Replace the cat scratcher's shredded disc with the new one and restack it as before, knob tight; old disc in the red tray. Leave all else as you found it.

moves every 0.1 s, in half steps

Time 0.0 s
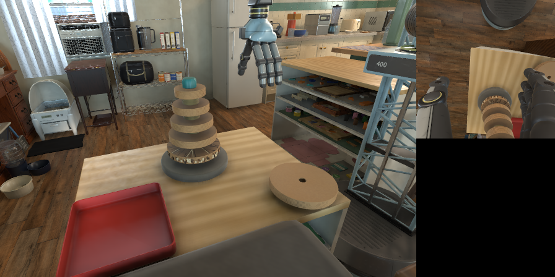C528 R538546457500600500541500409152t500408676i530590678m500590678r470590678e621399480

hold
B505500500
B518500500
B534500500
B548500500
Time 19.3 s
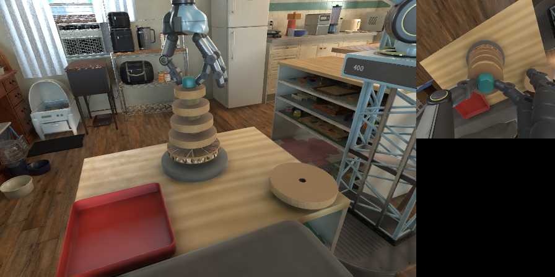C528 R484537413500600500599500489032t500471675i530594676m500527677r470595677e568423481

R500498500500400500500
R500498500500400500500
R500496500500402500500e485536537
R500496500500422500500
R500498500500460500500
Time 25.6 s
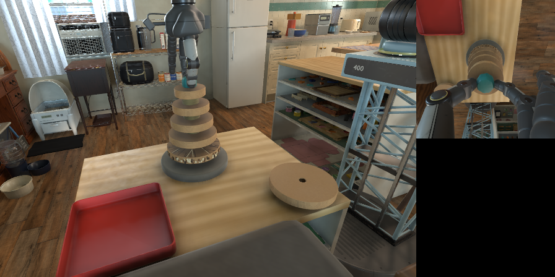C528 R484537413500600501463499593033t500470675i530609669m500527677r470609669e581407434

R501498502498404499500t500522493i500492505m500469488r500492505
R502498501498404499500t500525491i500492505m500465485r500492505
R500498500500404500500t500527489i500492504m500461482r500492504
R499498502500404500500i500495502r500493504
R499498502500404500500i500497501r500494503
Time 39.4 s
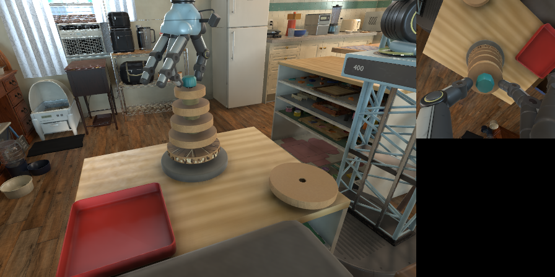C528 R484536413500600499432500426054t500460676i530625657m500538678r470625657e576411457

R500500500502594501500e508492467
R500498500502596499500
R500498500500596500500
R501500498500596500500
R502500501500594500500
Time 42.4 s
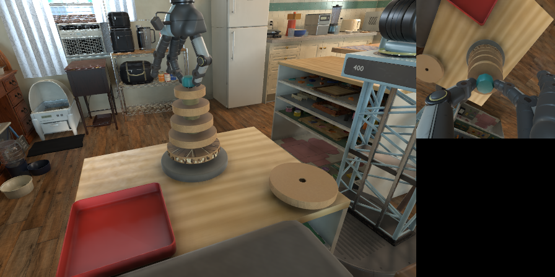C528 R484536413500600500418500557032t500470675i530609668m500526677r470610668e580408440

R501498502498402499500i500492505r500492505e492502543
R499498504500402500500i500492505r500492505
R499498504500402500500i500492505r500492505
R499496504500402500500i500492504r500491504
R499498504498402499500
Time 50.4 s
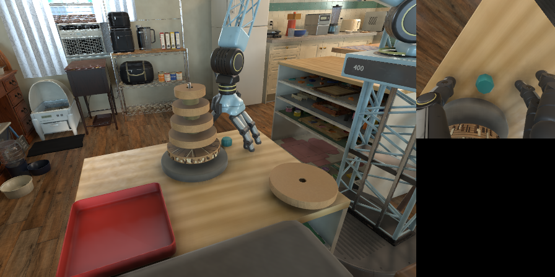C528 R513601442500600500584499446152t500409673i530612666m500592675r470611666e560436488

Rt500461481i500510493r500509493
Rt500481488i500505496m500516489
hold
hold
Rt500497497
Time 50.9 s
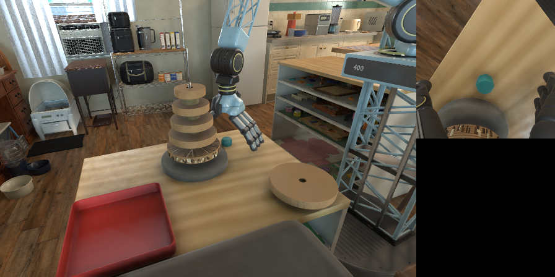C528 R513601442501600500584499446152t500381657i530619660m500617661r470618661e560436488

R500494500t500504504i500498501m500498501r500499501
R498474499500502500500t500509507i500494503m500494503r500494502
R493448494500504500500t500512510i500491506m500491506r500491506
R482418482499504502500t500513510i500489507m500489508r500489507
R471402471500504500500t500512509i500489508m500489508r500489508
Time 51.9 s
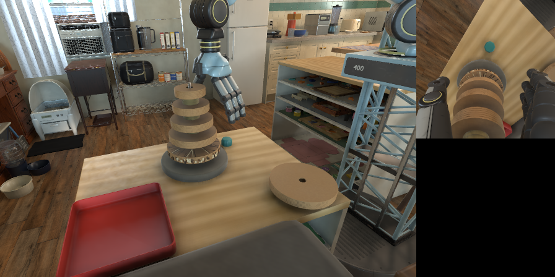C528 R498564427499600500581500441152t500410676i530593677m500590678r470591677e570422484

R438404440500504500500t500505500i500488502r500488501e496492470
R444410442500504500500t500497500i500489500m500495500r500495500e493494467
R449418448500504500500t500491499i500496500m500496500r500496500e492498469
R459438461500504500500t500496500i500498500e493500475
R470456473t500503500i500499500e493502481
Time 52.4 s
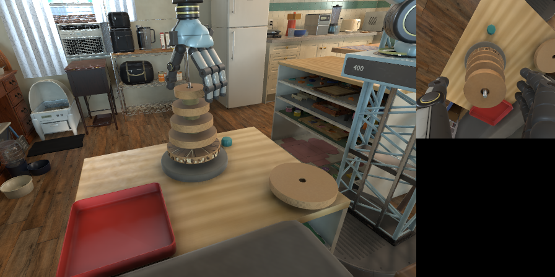C528 R485543415500600500579500438149t500408676i530582678m500580678r470581678e569421477

R484478485t500506501
R493492494t500505500
Rt500505500
Rt500503500
Rt500505502i500497501m500497501r500496501
Rt500501500i500501500m500501500r500499500
Rt500502500i500499500m500499500r500499500
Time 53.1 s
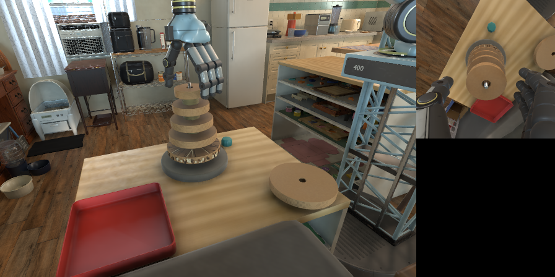C528 R484542414500600500579500438139t500417677i530579679m500579679r470579679e568421476

R502510501t500500499
R502528499t500503499i500496500m500496500r500496500
R502546499t500504500
R501554498t500504500
R501550498t500509502i500496501m500497501r500497501
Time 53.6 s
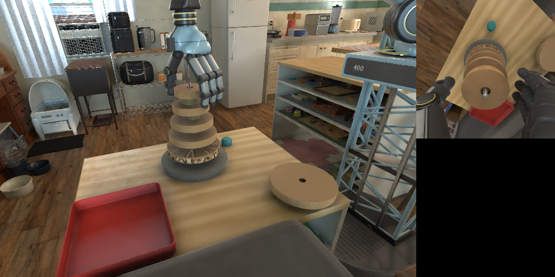C528 R484549413500600500579500438132t500421676i530576679m500576679r470576678e565424475

R501538496t500499500i500500499m500500499r500500499
R501522498t500499500i500501500m500501500r500500499
R502510501t500509501i500495501m500495501r500495501
Rt500500499i500501500m500500499r500501500
R500502500i500501499m500500499
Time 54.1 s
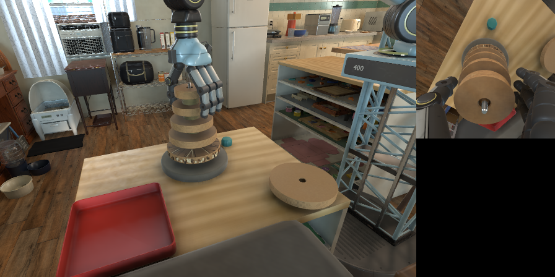C528 R485555413500600500579500438123t500427677i530573679m500573679r470573679e563426475

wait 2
Rm500501500
Rt500501500i500498500m500498500r500499500
Rt500505500i500494500m500494500r500495500
Rt500509500i500491500m500491500r500492500
Rt500511500i500489500m500489500r500489500
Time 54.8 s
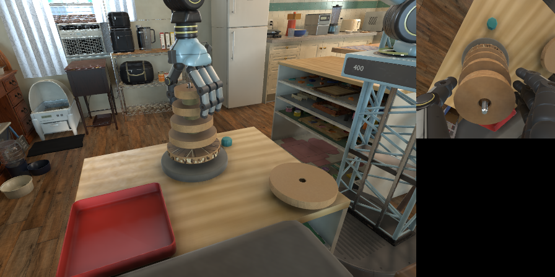C528 R484555413500600500579500438120t500427676i530571678m500570678r470571678e563427475

Ri500489500m500489500r500489500
Rt500506500i500489500m500488500r500489500
Rt500505500i500489500m500488500r500489500
Rt500493500i500488501m500500501r500488500
Ri500488501r500488500
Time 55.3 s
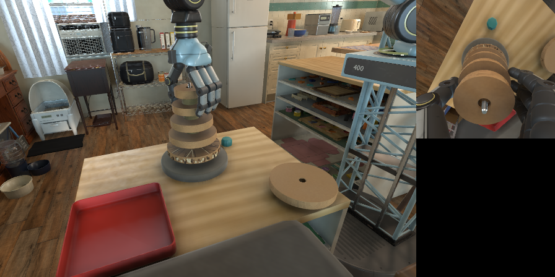C528 R484555413500600500579500438105t500432676i530554678m500560678r470554678e563426475

Rt500503500i500501500m500497500r500501500
Rt500511500i500499500m500494500r500501500
Rt500516501i500497500m500492500r500499500
Ri500495500m500492500r500496500
Rt500515500i500490499m500487499r500491499
R500494500m500487500
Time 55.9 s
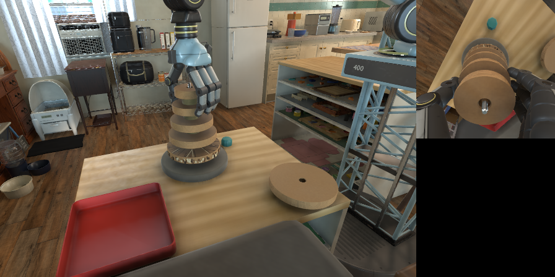C528 R484555413500600500579500438102t500434676i530553678m500560678r470553678e563427475

R500470500
R500440500r500493500
R502416501
R500408500e532466503
R499406496e531468501
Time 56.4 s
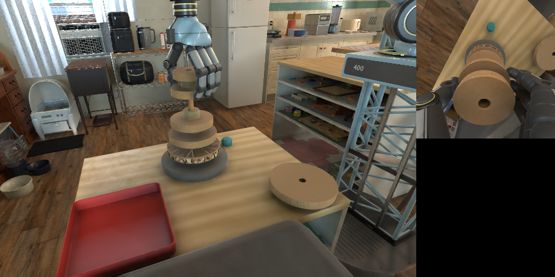C528 R485541413499600500579500438101t500434676i530552678m500558678r470551678e569420475

R501410490e526472495
R501432467e514482481
R503460440e495496467
R500500413e476512453
R501526396e463524441
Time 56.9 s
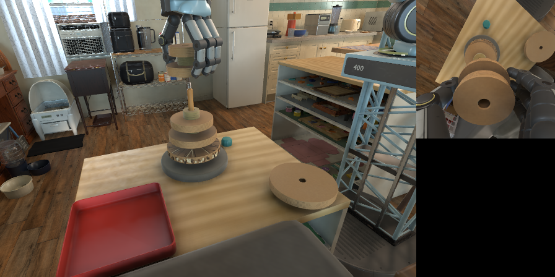C528 R485527402500600500579500438101t500434676i530552678m500558678r470551678e571417470

R503546390e456534435
R505554391e456538435
R505562397e456544435
R503572405e456548437
R501584417e457552442
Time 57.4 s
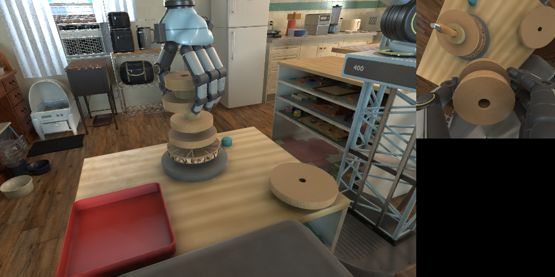C528 R486541376500600500579500438101t500434676i530552678m500558678r470551678e559428453

R501596432e459554448
R501606452499500502500e460556457
R501614469e464558467
R500618485e465560477
R501620498
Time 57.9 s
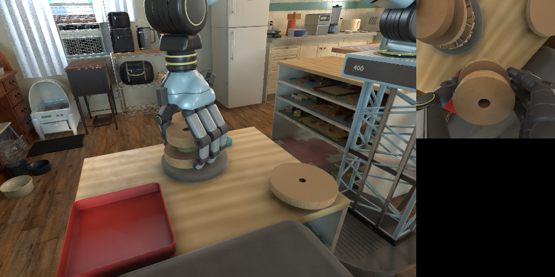C528 R486569364500600501579500438101t500434676i530552678m500558678r470551678e549442443

R499618502
R501612502
R500592500
R500568500
R499536502
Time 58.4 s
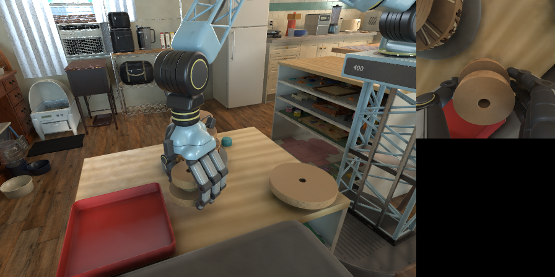C528 R486594364500600500579500438101t500434676i530552678m500558678r470551678e543456438

hold
hold
R500498500
hold
hold
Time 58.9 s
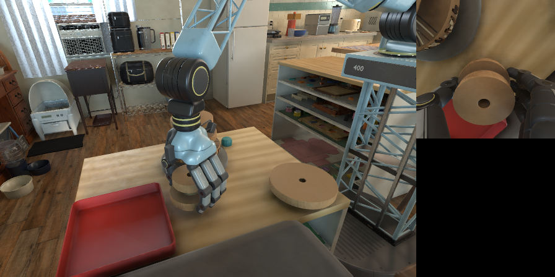C528 R486596364500600500579500438101t500434676i530552678m500558678r470551678e542457438

hold
R502516501
R502532501
R502536501
R500524500
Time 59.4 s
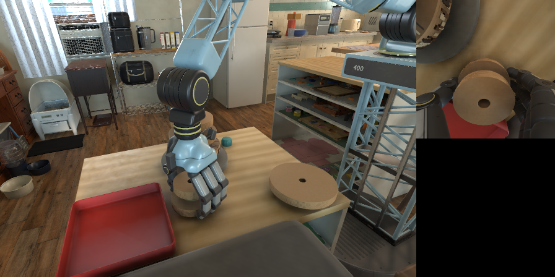C528 R486601364500600500579500438101t500434676i530552678m500558678r470551678e541460437

R500512500
R500506500e497506503
Re497506503
hold
hold
R500506500t500507501i500496500m500494500r500497500
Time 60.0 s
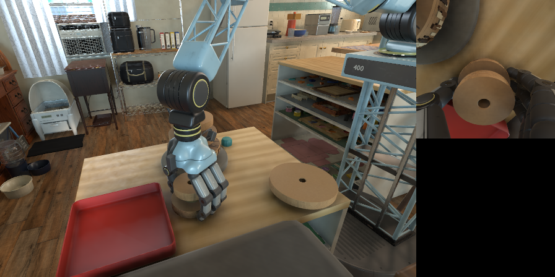C528 R486602364500600499579500438101t500434676i530551678m500558678r470551678e541461438

Rt500501500i500500501m500500501r500500501
Rt500499500i500501500m500501500r500501500
Ri500501500m500501500r500501500
Rt500499500i500501500m500501500r500501500
Ri500502500m500502500r500502500
Rt500497500i500506500m500506500r500507500
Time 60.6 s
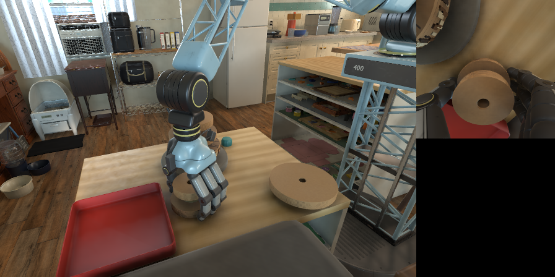C528 R486602364500600499579499438106t500430675i530553678m500560678r470552678e540461438

R502502499t500495500i500515500m500510500r500515500
R502476499499500502500t500490500i500521500m500515500r500521500
R502442501496500505500i500525498m500516499r500523498
R501400502494500507500t500492500i500515499r500516499
R503376503491500508500t500492500i500508500m500508500r500509500
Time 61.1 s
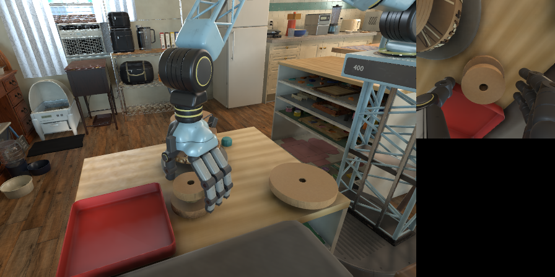C528 R486589364497600496579500439135t500420676i530580677m500579678r470579677e544453441

R502364501491500508500t500491500i500505501m500508500r500506501e543412544
R502360507490500507500t500489500i500507501m500509500r500507501
R503364524490500507500t500489499i500505501m500510499r500509500
R508372544489500509500i500506500m500506500r500506500
R513394570487500509500t500497500i500504500m500502501
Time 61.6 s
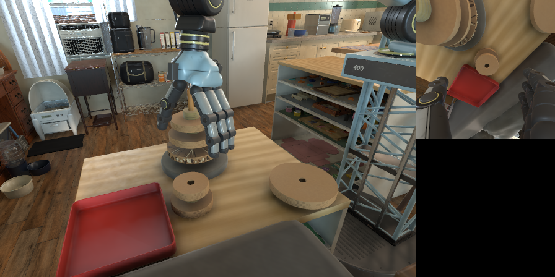C528 R487555370488598487579501438152t500406675i530589678m500592677r470591678e557430454

R515414592488500507500t500501501m500499501
R515440613488500507500m500498501e575430584
R519454622490500507500e587424559
R522464631490500505500e595424540
R521466635490500505500e592432533
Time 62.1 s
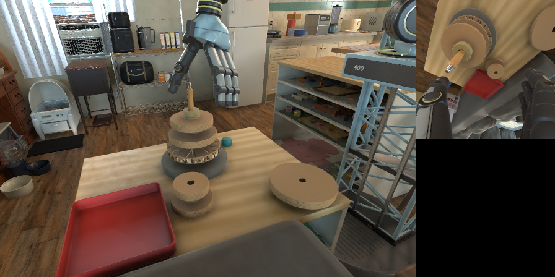C528 R492541399482596478579501438152t500407676i530591678m500591678r470591678e578411472

R517478636490500507500e584446535
R518496630489500509500e568462539
R516528611487500509500e535490550
R513558585487500509500e503518568
R508572550490500505500e480534563
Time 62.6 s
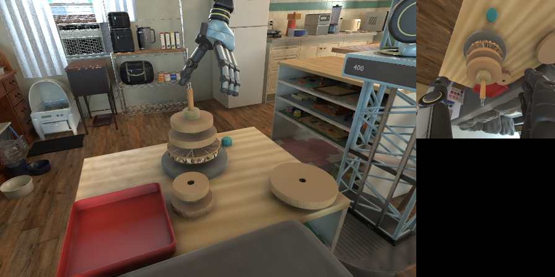C528 R495546426474591468579500438152t500407676i530591678m500591678r470591678e591404483

R503566524494500505500e472536546
R500542506497500503500e477524522
R500522500
hold
hold
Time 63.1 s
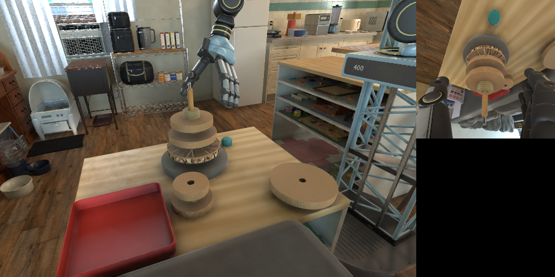C528 R495554428473590466579500438152t500407676i530591678m500591678r470591678e587410490

hold
hold
R491512487t500502500i500498500m500497500r500497500
R479526471t500504500i500495500m500495500r500495500
R471538458
R467542457t500501500i500499500m500501500r500499500
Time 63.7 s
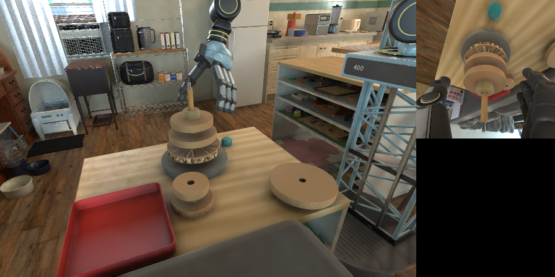C528 R492558423473590466579500438152t500411676i530586678m500586678r470586678e581413487

R469540456t500505502i500498501m500498501r500497501
R471538458t500500501i500499500m500499500r500499500
R478530469t500505502i500497501m500496501r500497501
R485518479t500508502i500495501m500496501r500496501
R493510490t500512503i500494502m500495502r500494502
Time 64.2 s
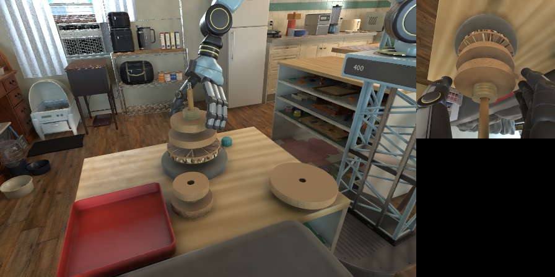C528 R486567414473590466579500438145t500415678i530584679m500584679r470583679e571419480

hold
Rt500494497i500504499m500503499r500504499
R500498500t500490496i500506498m500505498r500506498
hold
hold
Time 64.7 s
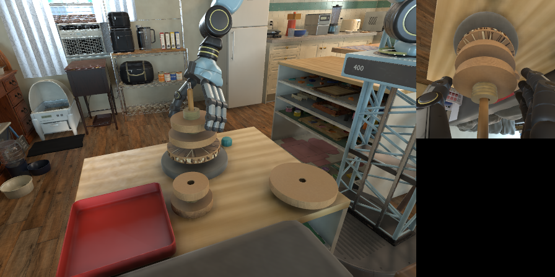C528 R485567414473590466579500438148t500414677i530585679m500585679r470584678e571420479

R500500500
Rt500505500i500497500m500498500r500497500
Rt500509500i500493500m500494500r500493500
Rt500512500i500491500m500491500r500490500
R500500500t500510500i500490500m500490500r500490500
Rt500507500i500490500m500490500r500490500
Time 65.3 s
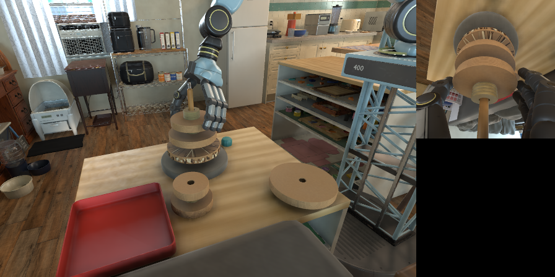C528 R485567414473590466579500438129t500423676i530576678m500576679r470575678e571420479

Rt500498500i500489500m500490499r500489500
Rt500492500i500489500m500490500r500489500
Ri500489500m500503500r500489500
Rt500498500i500498500m500499500r500499500
Rt500509501i500501500m500497500r500500501
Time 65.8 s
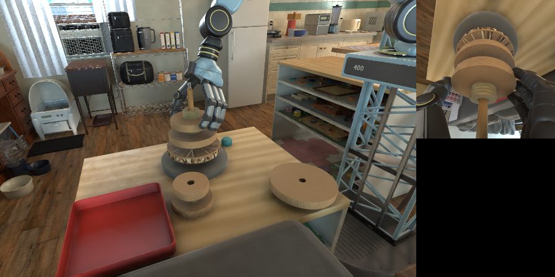C528 R485567413473590466579500438131t500417676i530563678m500571678r470563678e570420479

Rt500515501i500499500m500493500r500498500
Rt500517502i500496500m500492501r500495500
Rt500513502i500494501m500491501r500494500
Rt500514501i500491500m500487501r500490500
R500484500
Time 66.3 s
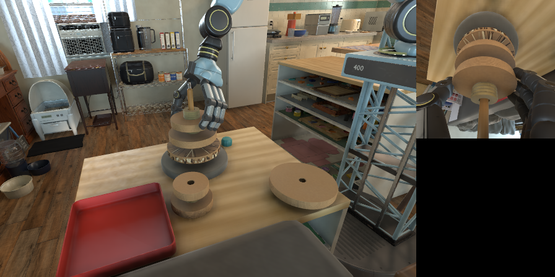C528 R485567414473590466579500438122t500424676i530564678m500569678r470563678e570420479

R500458500m500488501
R500430500
R502416501
R500410500
R500408500
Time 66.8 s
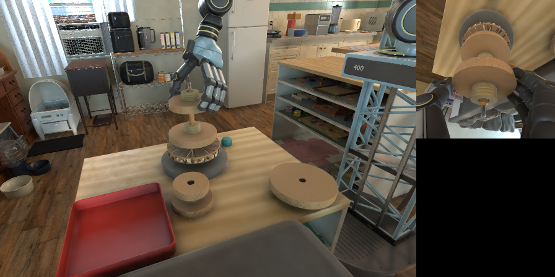C528 R485551414473590466579500438121t500424675i530562678m500568678r470562678e579412480

R500408500
R500412500e548462493
R501426490
R501446469
R500476442
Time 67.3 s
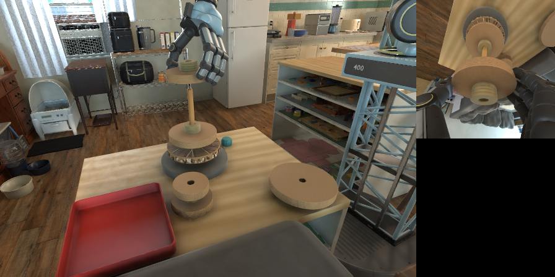C528 R485531411473590466579500438121t500424675i530562678m500568678r470562678e590403477

R502502415
R503524395
R503534388
R503542390
R502548394
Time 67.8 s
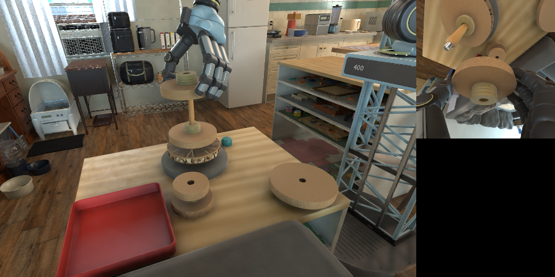C528 R486537387473590466579500438121t500424675i530562678m500568678r470562678e582406462

R503560403
R502574415
R502588434
R501602452
R502610471
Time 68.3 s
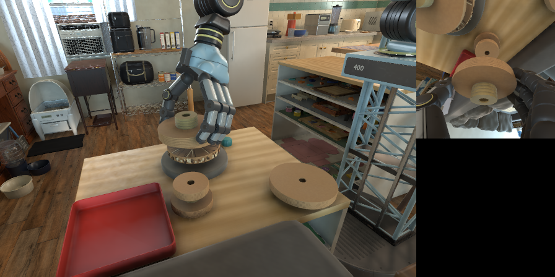C528 R486556367473590466579500438121t500424675i530562678m500568678r470562678e570416446

R501612488
R501600498
R501578502
R499548504
R501522502
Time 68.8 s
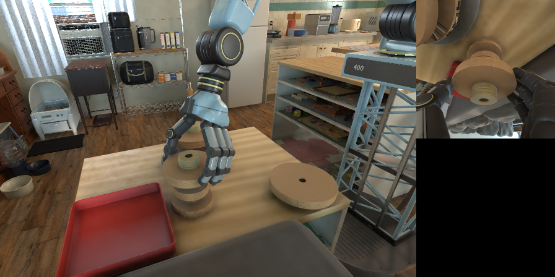C528 R486579365473590466579500438121t500424675i530562678m500568678r470562678e560427439

R500506500
hold
hold
hold
hold
hold
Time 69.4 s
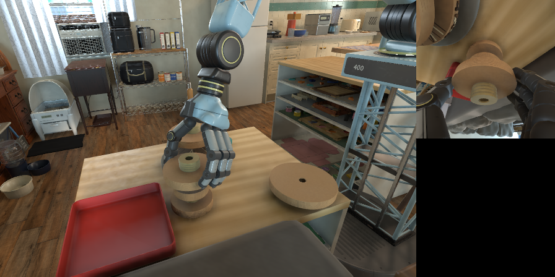C528 R486580365473590466579500438121t500424675i530562678m500568678r470562678e559428439

R500516500
R502532501
R502536501
R500524500
R500510500
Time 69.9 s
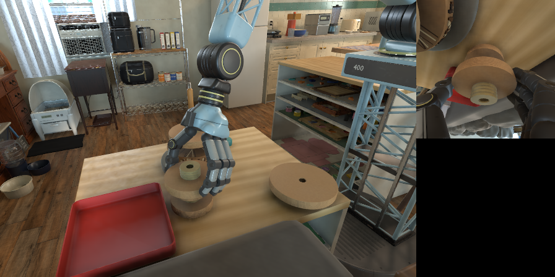C528 R486586365473590466579500438121t500424675i530562678m500568678r470562678e557431438

hold
R500502500
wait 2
R500502500t500511502i500495500m500493500r500494500
Rt500504501i500498500m500498500r500498500
Rt500499500i500501500m500501500r500501500
hold
Ri500501500m500501500r500501500
Rt500499500i500501500r500501500
R500502500t500498500i500503500m500503500r500503500
R500496500t500495500i500509500m500507500r500509500
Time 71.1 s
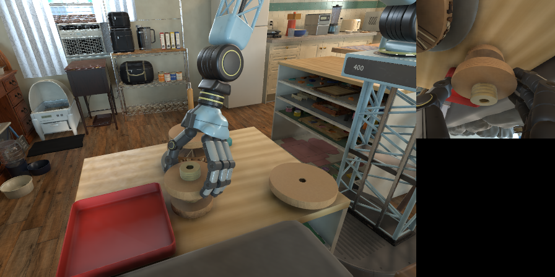C528 R486586365473590466579500438127t500421675i530565678m500571678r470565678e557432437

R500472500t500494500i500513500m500509500r500514500
R500440500t500494500i500514500m500510500r500514500
R500406500t500494501i500512500m500509500r500511500e545444517
R501384504t500492501i500509501m500509501r500509501
R504372514t500490499i500508500m500509499r500507500
